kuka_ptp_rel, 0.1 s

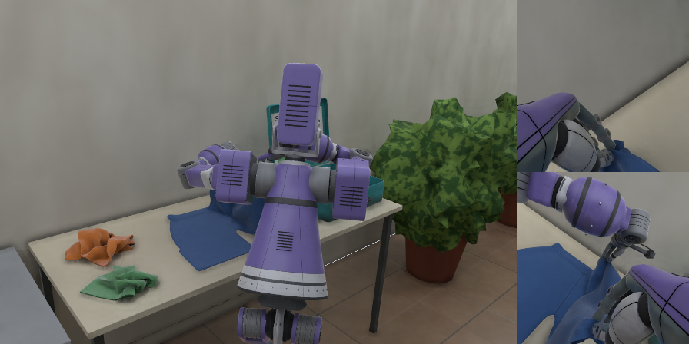R joints 112 11 -72 115 63 -84 53, 398 139 273, 1 2 -100, 66 75 1, 0, tips 17 44 122, 22 59 125, 5 60 125, -12 55 122. L joints 91 50 -59 79 36 -84 71, 628 401 143, 1 2 -100, -66 -75 -2, 0, tips 17 -45 122, 25 -58 126, 4 -54 124, -12 -50 122. Torso joints 427. Base. Camera -1335 -106 922, 93 15 -33, 17 -99 3

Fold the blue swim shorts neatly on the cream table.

R: PTP_REL {A1 0.00, A2 0.09, A3 0.04, A4 0.17, A5 0.01, A6 -0.04, A7 0.07}
R: GRIP(0.1)
L: PTP_REL {A1 0.00, A2 0.04, A3 0.00, A4 0.20, A5 -0.02, A6 -0.12, A7 0.09}
SET_base({forward -17.3, left 15.0, turn_left -0.04})
